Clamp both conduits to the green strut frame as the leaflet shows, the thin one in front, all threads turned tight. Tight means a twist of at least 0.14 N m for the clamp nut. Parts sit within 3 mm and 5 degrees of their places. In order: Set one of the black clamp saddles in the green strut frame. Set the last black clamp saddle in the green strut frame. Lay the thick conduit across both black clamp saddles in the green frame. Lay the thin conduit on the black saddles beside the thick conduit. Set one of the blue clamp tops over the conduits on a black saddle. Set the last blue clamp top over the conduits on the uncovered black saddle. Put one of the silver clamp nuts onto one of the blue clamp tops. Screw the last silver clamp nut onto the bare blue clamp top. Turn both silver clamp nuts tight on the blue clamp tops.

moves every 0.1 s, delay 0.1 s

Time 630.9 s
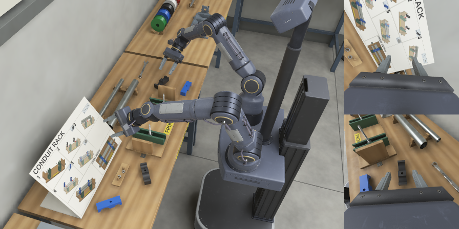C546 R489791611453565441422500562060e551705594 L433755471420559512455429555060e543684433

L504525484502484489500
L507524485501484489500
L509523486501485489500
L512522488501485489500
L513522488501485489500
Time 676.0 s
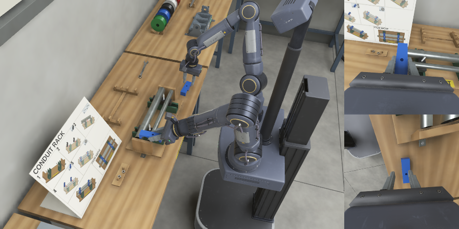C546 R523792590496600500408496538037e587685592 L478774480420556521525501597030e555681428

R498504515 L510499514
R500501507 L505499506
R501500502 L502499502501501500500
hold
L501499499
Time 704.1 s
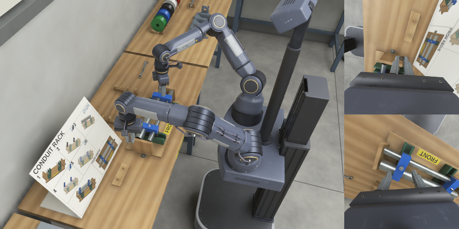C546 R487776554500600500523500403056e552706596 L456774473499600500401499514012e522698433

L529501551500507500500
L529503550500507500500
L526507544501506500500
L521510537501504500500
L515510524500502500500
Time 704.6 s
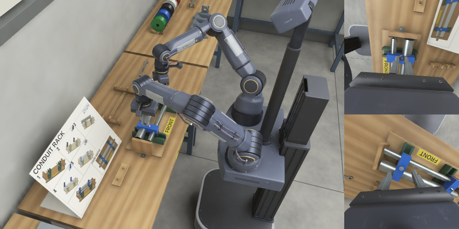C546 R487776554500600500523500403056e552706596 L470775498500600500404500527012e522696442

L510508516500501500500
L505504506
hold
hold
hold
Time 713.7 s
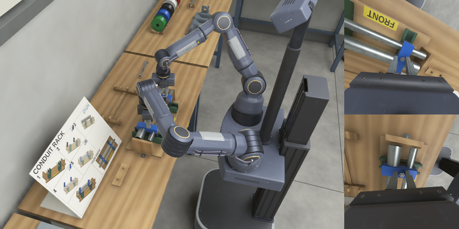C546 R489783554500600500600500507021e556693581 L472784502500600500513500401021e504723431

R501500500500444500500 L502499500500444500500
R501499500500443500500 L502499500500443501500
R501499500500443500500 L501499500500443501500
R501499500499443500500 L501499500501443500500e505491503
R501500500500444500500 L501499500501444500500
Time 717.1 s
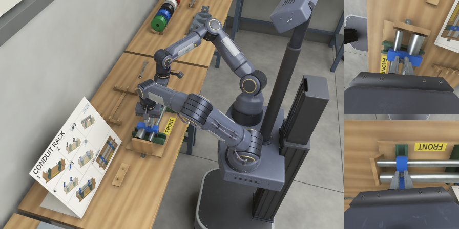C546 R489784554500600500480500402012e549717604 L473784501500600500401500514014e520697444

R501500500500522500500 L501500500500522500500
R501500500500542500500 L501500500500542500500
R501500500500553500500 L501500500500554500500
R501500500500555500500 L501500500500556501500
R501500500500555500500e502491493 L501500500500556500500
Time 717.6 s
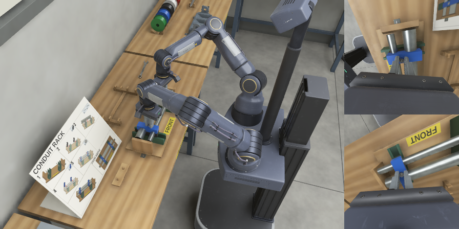C546 R489784554500600500436500423012e550714602 L473784501500600500420500560014e518699442

R501500500500556500500 L501500500500557500500
R501500500500555500500 L501500500500556500500
R500500499501555500500 L501500500500556500500
R500500499501556500500 L501500500500557500500e491514490
R500500499500555501500 L501500500500555500500
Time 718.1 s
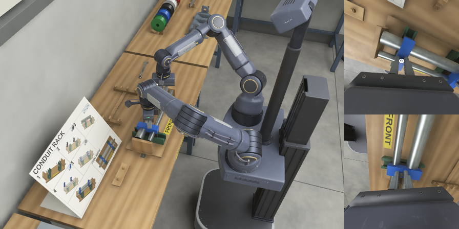C546 R489784554500600500401500512012e552708598 L473784501500600500508500600014e514704438

R500500500500555501500 L501500500500556500500
R500500500500555501500 L501500500500557500500
R500500500500555501500 L501500500500556500500
R500500500500555500500 L501500500500555500500
R500500500500555500500 L501500500500556500500
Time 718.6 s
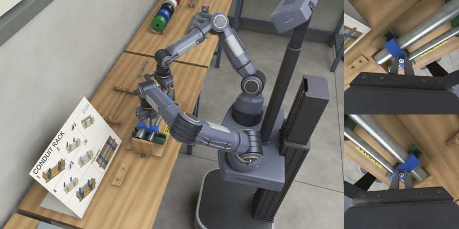C546 R489784554500600500455500589012e553702593 L473784501500600500588500547014e511711434

R499500500501555500500 L501500499500557500500
R499500500501556500500 L501500499500557500500
R499500500500555501500 L501500499500556500500
R499500501501555501500 L501500500500556500500e492516495
R500500501501555501500 L501500500500555500500
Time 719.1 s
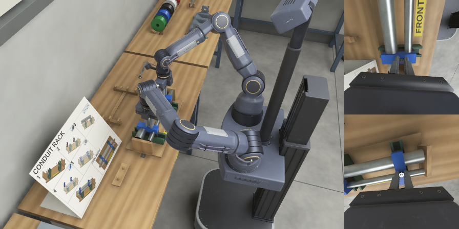C546 R489784554501600499549500587012e555697587 L473784501500600500587500451014e507717431

R500500501501556501500 L501500500500556500500
R500500501500556500500 L501500500500556500500
R500500501500555500500 L501500500500556500500
R500500501501555500500 L501500500500556500500
R500500501501555500500 L501500500500556500500
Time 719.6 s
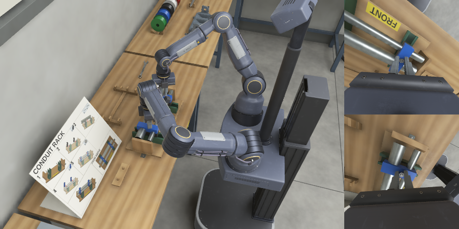C546 R489784554500600499600500506012e556693581 L473784501500600500506500400014e504723429

R500500501500552500500 L501500500500552500500e495514497
R500500501500533500500 L501500500500534500500
R501500501501513500500 L501500500500513500500
hold
hold
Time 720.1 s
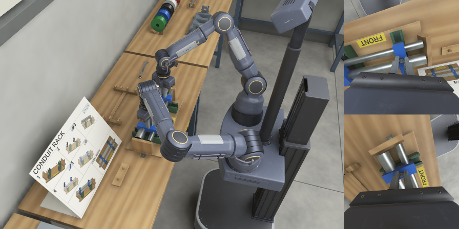C546 R489784554500600500581500441012e556691576 L473784501500600500440500420014e502728429

R501500501500499500510 L501499500500500500510
R501500501500499500509 L501499500500500500508
hold
hold
hold
hold
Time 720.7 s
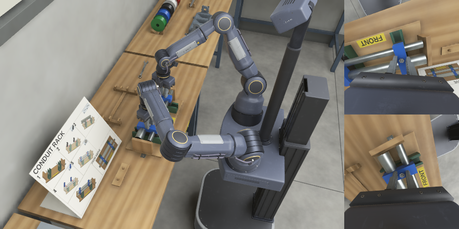C546 R489784554500600500581500441022e556691577 L473784501500600500440500420024e502728429

R501499499500496500500 L501500500500496500500
R501499500500478500500 L501500500500477500500
R501499500500458500500 L501499500500457501500
R501499500500445500500 L501499500500444501500
R501499500500443501500 L502499500500442500500
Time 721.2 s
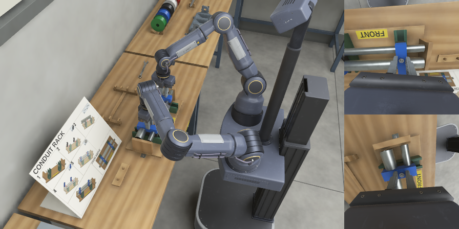C546 R489784554500600500595500468021e556692578 L473784501500600500467500406022e503726429

R501500500500444501500 L501499500500443500500e503491503
R501500500500444500500 L501499500500443500500
R501500500500444500500 L501499500501442500500
R501499500500444500500 L501499500501443500500
R501499500500444500500 L501499500500443500500
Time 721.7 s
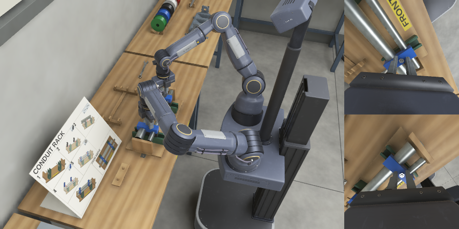C546 R489784554500600500578500563021e555695585 L473784501500600500564500423022e506719430

R501499500500443500500 L501500500500441500500
R501500500500443500500 L501499500500442500500
R501499500500443500500 L501499500500442500500
R501499500500443500500 L501499499500442500500e505491505
R501499500500443500500 L501499500500441500500
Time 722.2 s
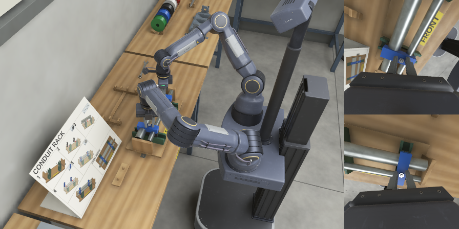C546 R489784554500600500489500599021e554700591 L473784501500600500599500514022e509712433

R501500499500443501500 L501499499500442500500
R501499500500444500500 L501499500500443501500
R501500500500445500500 L501499500500443501500
R501499500500444500500 L501499500500443500500
R501500500500443500500 L501499500500443500500
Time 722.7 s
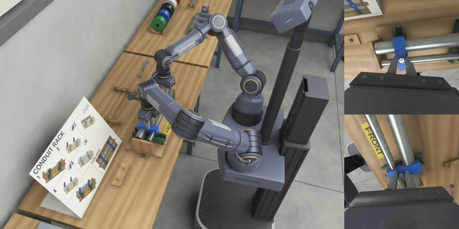C546 R489784554500600500410500543021e552706596 L473784501500600500538500592022e513706436

R501499500500444500500 L501500500500442500500
R501499499500444500500 L501499500500443500500
R501499499500443500500 L501499499500442500500
R501499499500444500500 L501499499500443500500
R501500500500443500500 L501499500500441500500
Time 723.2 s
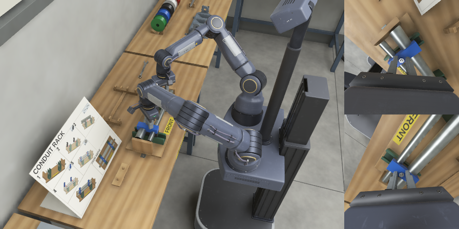C546 R489784554500600500415500447021e550712601 L473784501500600500441500581022e517701441

R501500500500445500500 L501499500500443500500
R501500500500447500500 L501499500500442500500
R501499499500465500500 L501499499500442500500e505494508
R501499500 L501499499500446500500
L501500499500465500500
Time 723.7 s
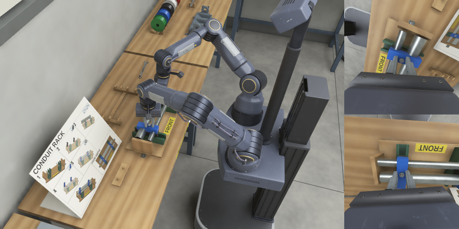C546 R489784554500600500488500401021e549718605 L473784501500600500400500491022e521696446

L501500500500487500500
L501499500
L501499500500500500500
hold
R501499499500500500488 L501500499500500500487
hold
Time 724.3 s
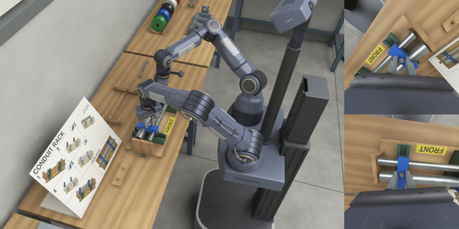C546 R489784554500600500490500401021e549718605 L473784501500600500408500461022e522695447

hold
L501499500
R501500500500500500495
hold
R501500500500504500504 L501499500500504501500
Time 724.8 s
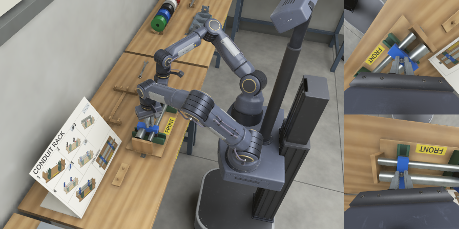C546 R489784554500600500490500401012e549718605 L473784501500600500408500461012e522695447

R501500500500522500500 L501499500500523501495
R501500500500542500500 L501499500500543500504
R501500500501554500500 L501499500500555500500
R501500500501556500500e502490493 L501499500500556500500
R501500500500556500500 L501499500500557500500
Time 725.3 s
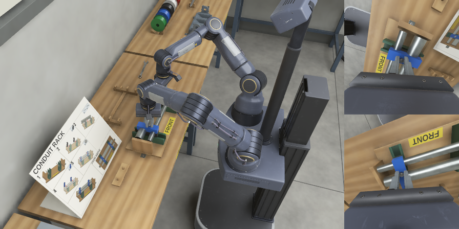C546 R489784554500600500443500418012e550714603 L473784501500600500401500511012e520697444

R501500500500556500500 L501499500500557500500
R501500500500557500500 L501499500500558500500
R500500500500557500500 L502499500500558500500
R500500500500556500500 L502499500500557500500
R500500500500556501500 L502499500500557500500
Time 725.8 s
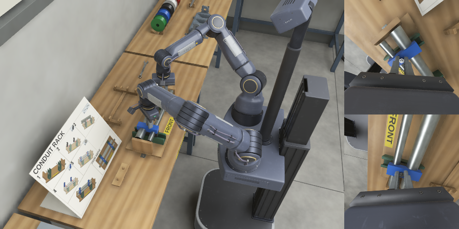C546 R489784554500600500400500504012e551708599 L473784501500600500457500590012e516702440

R500500500501557501500 L502499500500558500500
R500500500500556500500 L502499500500557500500e491514491
R500500500500556501500 L502499500500557500500
R500500500501557501500 L502499500500557500500
R500500500501557500500 L502499499500558500500
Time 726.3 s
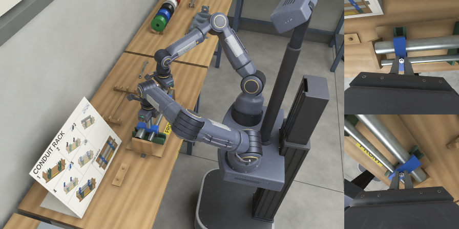C546 R489784554500600500449501586012e553702593 L473784501500600500554500584012e512708435

R500500500500556500500 L502499499500557500500
R499500500500557501500 L502499499500557500500
R499500500501556501500 L501499499499557500500
R500500501501556500500 L501499499499558500500
R500500501501557500500 L501499499499558500500
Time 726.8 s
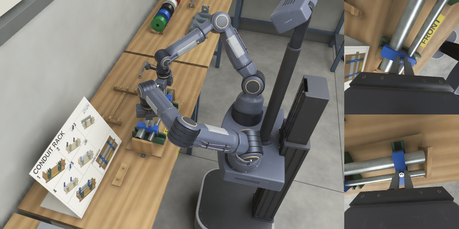C546 R489784554500600500546500589012e555697587 L473784502499600500600501498012e509714432

R500500501500557500500 L501499499500557500500e492516495
R500500501501557501500 L501499499499557500500
R500500501501556500500 L501499499499557500500
R500500501501556500500 L501499499499558500500
R500500501500556500500 L501499499500557500500
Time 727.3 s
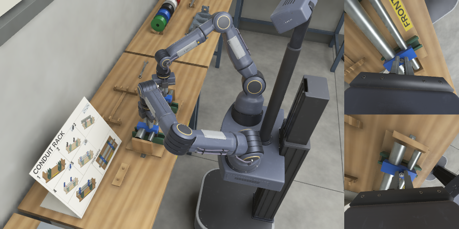C546 R489784554500600500600500509012e556693581 L473784501500600500550500413012e505721430

R500500501500554500500 L501499500500558500500
R500500501501534500500 L501499500500557500500e493515500
L501499500500554500500
R501500501500502500500 L501499500500535500500
hold
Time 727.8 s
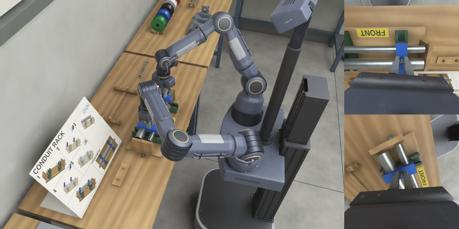C546 R489784554500600500581500442012e556691577 L473784501500600500454500411012e503727429

L501499500500502500500
hold
R501500501501499500510 L501499500500500500510
R501500501501499500509 L501499500500500500509
hold
hold
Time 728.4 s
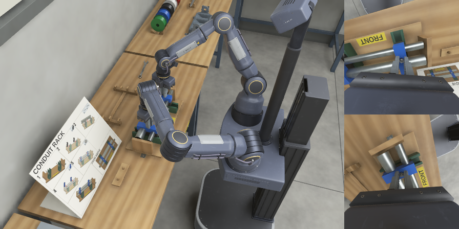C546 R489784554500600500581500442012e556691577 L473784501500600500443500418018e503728429

R501499500
hold
R501499499500496500500 L501499500500496500500
R501499499500478500500 L501499500500478500500
R501499500500458500500 L501499500500458500500
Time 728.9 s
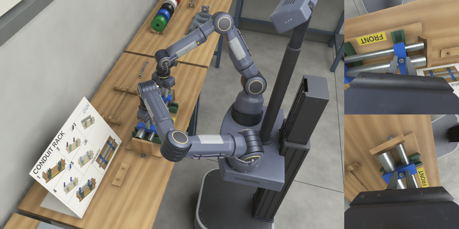C546 R489784554500600500584500446021e556691577 L473784501500600500447500415021e503728429

R501499500499445500500 L501499500500445500500
R501500500499444500500 L501499500500444500500e503491503
R501500500500443501500 L501499500500443500500
R501500500500444501500 L501500500500444500500
R501499500500443500500 L501499500500443500500
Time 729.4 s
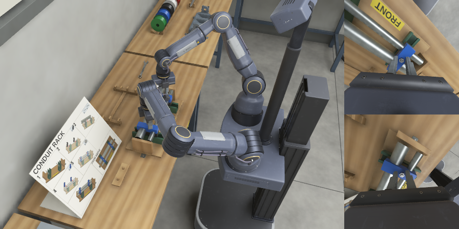C546 R489784554500600500593500537021e555694583 L473784501500600500539500408021e505722429

R501499500500443500500 L501499500500443500500
R501499500500444500500 L501499500500444500500
R501499500500443500500 L502499499500443500500
R501499500500443500500 L501499500500443500500e505490505
R501499500500443501500 L501499500500443500500
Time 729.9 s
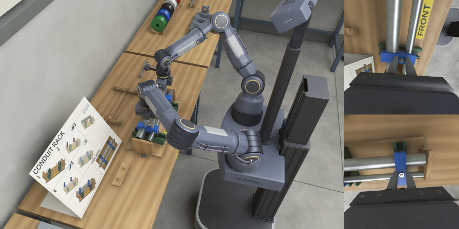C546 R489784554500600500519500598021e554698589 L473784501500600500599500483021e508715432

R501500500500443500500 L501499500500443500500
R501500500500444500500 L501499500500444501500
R501499500500444500500 L501499500500444500500
R501499500500444500500 L501499500500444500500
R501500499500444500500 L501499499500444500500
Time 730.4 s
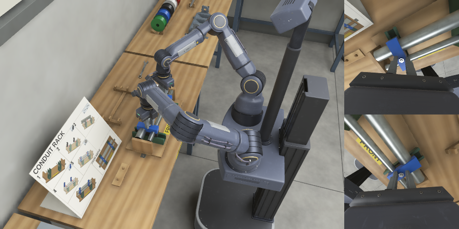C546 R489784554500600500427500568021e553704595 L473784501500600500567500575021e511709435

R501499500500443500500 L501499500500443500500e505491506
R501499500500444500500 L501499500500444500500
R501499500500445500500 L501499500500445500500
R501500499500444500500 L501499499500444500500
R501500500500443500500 L501499499500443500500
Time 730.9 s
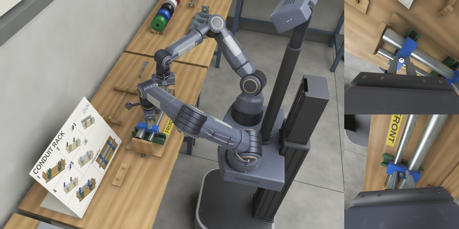C546 R489784554500600500403500474021e551710600 L473784501500600500473500596021e515703438

R501499500500444500500 L501499500500443500500
R501499500500444500500 L501500500500444500500
R501499499500444500500 L501499500500445500500
R501500500500447500500 L501499499500447500500
R501499500500466500500 L501499500500466500500
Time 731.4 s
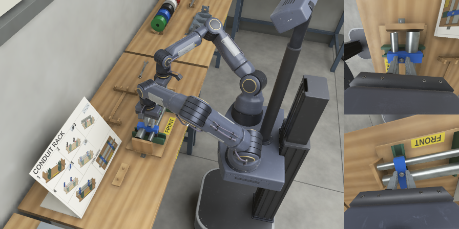C546 R489784554500600500470500405021e549716604 L473784502500600501404500528021e519698443

L501499500500487500500
R501499499
R501500499500500500500 L501500499500500500500
hold
hold
R501499500500500500488 L501499500500500500488
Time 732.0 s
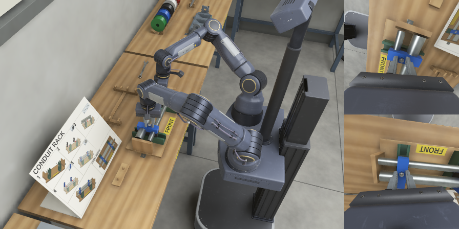C546 R489784554500600500490500400021e549718605 L473784501500600500400500508021e520697444

hold
hold
hold
L501499499500500500495
R501499500501500500495
hold
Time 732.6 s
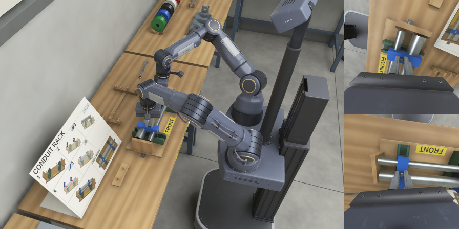C546 R489784554500600499491500400012e549718605 L473784501500600500400500508012e520697444

L501499499500500500504
R501499500500504500504 L501499499500504500500
R501499500500523500500 L501499499500523500500
R501499500500543500500 L501499499500543500500
R501499500500554500500 L501499499500555500500
